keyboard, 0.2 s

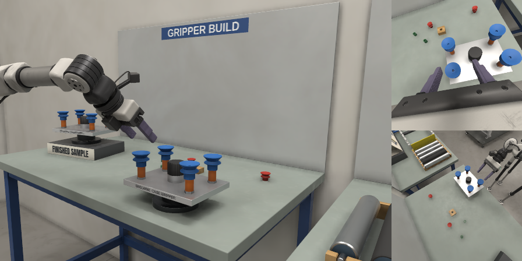R -142 143 799, 45 69 56, 78 0 -63, 72. Base. Camera 335, 0 16 99, 100 -2 0

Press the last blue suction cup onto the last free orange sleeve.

> d11 r17 s15 i1 e7 l1 z28
